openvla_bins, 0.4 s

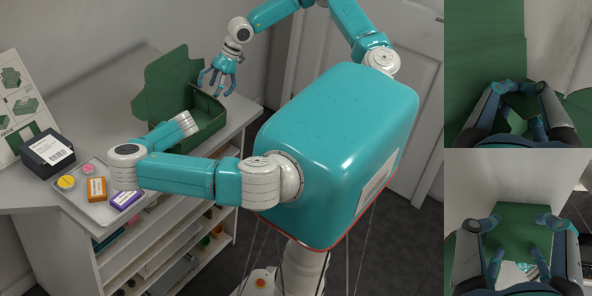R -27 -193 1697, -40 80 45, 14 54 -83, 73, tips 0 -45 123, 44 0 123, 0 42 123, -45 0 123. L -206 -26 1653, -45 17 88, -87 -28 -39, 0, tips 0 8 121, 7 0 121, 0 -6 122, -6 0 122. Base. Camera 1164, 3 -71 -70

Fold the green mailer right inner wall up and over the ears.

117 154 138 132 132 126 161 128 128 128 128 128 128 128 129 128 128 128 128 128 129 128 125 130 126 1 128 129 128 128 128 128 128 128 128 128 128 128 128 128 128
